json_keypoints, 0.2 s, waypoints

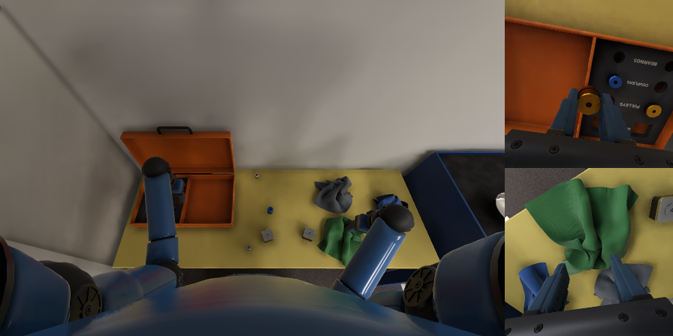R 316 -387 132, 14 -4 -99, 29 96 0, 58. L 452 301 110, 0 -1 -100, 2 100 -1, 31. Base. Head 0 57. Camera 100 0 887, 54 0 -84, 0 -100 0
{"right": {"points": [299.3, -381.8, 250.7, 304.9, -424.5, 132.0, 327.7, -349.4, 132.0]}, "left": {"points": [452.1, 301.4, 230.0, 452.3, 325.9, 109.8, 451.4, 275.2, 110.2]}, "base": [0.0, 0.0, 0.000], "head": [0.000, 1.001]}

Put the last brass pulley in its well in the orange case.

{"right": {"points": [299.2, -381.8, 250.7, 304.8, -424.5, 132.0, 327.6, -349.4, 132.0]}, "left": {"points": [475.5, 328.7, 226.6, 475.3, 350.3, 106.5, 475.2, 305.5, 106.8]}, "base": [0.0, -0.1, 0.000]}
